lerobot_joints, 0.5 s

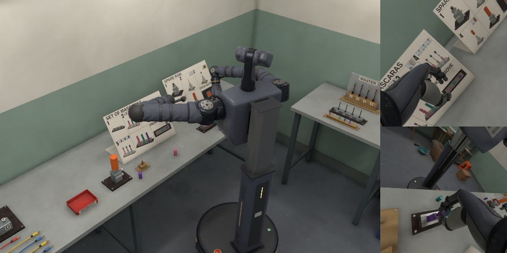R joints 78 20 -92 54 116 -103 -125, 528 -137 124, -5 1 -100, -94 33 5, 9, tips 13 34 123, 23 57 125, 5 58 125, -10 43 56, -22 42 51. L joints 104 72 -123 129 43 -56 75, 468 280 170, 0 -1 -100, -100 0 0, 31, tips 15 -24 125, 24 -70 125, 7 -70 125, -10 -41 66, -22 -39 60. Torso joints 725. Base. Camera -1287 996 1494, 72 -36 -59, -45 -89 0
{"right_j1.pos": 77.7, "right_j2.pos": 19.6, "right_j3.pos": -91.6, "right_j4.pos": 53.5, "right_j5.pos": 116.1, "right_j6.pos": -102.6, "right_j7.pos": -125.4, "right_grip.pos": 9, "right_thumb_x.pos": 13.1, "right_thumb_y.pos": 33.7, "right_thumb_z.pos": 123.5, "right_index_x.pos": 23.0, "right_index_y.pos": 57.2, "right_index_z.pos": 124.5, "right_middle_x.pos": 5.5, "right_middle_y.pos": 58.0, "right_middle_z.pos": 124.6, "right_ring_x.pos": -9.9, "right_ring_y.pos": 43.1, "right_ring_z.pos": 55.6, "right_little_x.pos": -21.9, "right_little_y.pos": 41.6, "right_little_z.pos": 51.0, "left_j1.pos": 104.2, "left_j2.pos": 71.7, "left_j3.pos": -123.3, "left_j4.pos": 128.8, "left_j5.pos": 43.4, "left_j6.pos": -56.0, "left_j7.pos": 74.8, "left_grip.pos": 32, "left_thumb_x.pos": 15.2, "left_thumb_y.pos": -23.9, "left_thumb_z.pos": 124.7, "left_index_x.pos": 23.9, "left_index_y.pos": -69.8, "left_index_z.pos": 125.5, "left_middle_x.pos": 6.5, "left_middle_y.pos": -69.6, "left_middle_z.pos": 125.0, "left_ring_x.pos": -9.9, "left_ring_y.pos": -40.6, "left_ring_z.pos": 65.6, "left_little_x.pos": -21.5, "left_little_y.pos": -38.8, "left_little_z.pos": 59.8, "t1.pos": 725.3, "forward.pos": 0.0, "left.pos": 0.0, "turn_left.pos": 0.0}

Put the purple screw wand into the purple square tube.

{"right_j1.pos": 76.2, "right_j2.pos": 18.7, "right_j3.pos": -93.6, "right_j4.pos": 50.7, "right_j5.pos": 116.7, "right_j6.pos": -99.9, "right_j7.pos": -126.7, "right_grip.pos": 0, "right_thumb_x.pos": 14.8, "right_thumb_y.pos": 48.6, "right_thumb_z.pos": 118.5, "right_index_x.pos": 21.5, "right_index_y.pos": 49.2, "right_index_z.pos": 121.7, "right_middle_x.pos": 5.4, "right_middle_y.pos": 50.9, "right_middle_z.pos": 121.5, "right_ring_x.pos": -10.0, "right_ring_y.pos": 43.4, "right_ring_z.pos": 55.4, "right_little_x.pos": -21.6, "right_little_y.pos": 41.6, "right_little_z.pos": 51.0, "left_j1.pos": 104.1, "left_j2.pos": 71.3, "left_j3.pos": -123.3, "left_j4.pos": 128.5, "left_j5.pos": 43.5, "left_j6.pos": -55.9, "left_j7.pos": 74.8, "left_grip.pos": 32, "left_thumb_x.pos": 14.5, "left_thumb_y.pos": -24.0, "left_thumb_z.pos": 124.7, "left_index_x.pos": 23.9, "left_index_y.pos": -69.5, "left_index_z.pos": 125.5, "left_middle_x.pos": 6.5, "left_middle_y.pos": -69.6, "left_middle_z.pos": 125.0, "left_ring_x.pos": -9.9, "left_ring_y.pos": -40.4, "left_ring_z.pos": 65.0, "left_little_x.pos": -21.3, "left_little_y.pos": -38.7, "left_little_z.pos": 59.8, "t1.pos": 725.2, "forward.pos": 0.0, "left.pos": 0.0, "turn_left.pos": 0.0}
